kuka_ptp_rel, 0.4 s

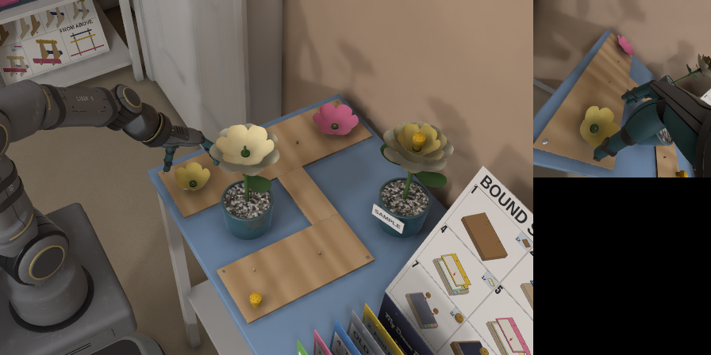R joints -20 -8 10 138 -52 33 85, 393 110 857, 2 -2 -100, 96 -26 2, 81, tips 13 -9 104, 18 88 105, 3 88 105. Torso joints 430. Camera 97 -735 1859, 31 56 -77, 87 -49 -1

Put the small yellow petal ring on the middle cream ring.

PTP_REL {A1 0.43, A2 0.96, A3 0.56, A4 0.63, A5 -2.74, A6 -0.78, A7 3.30}
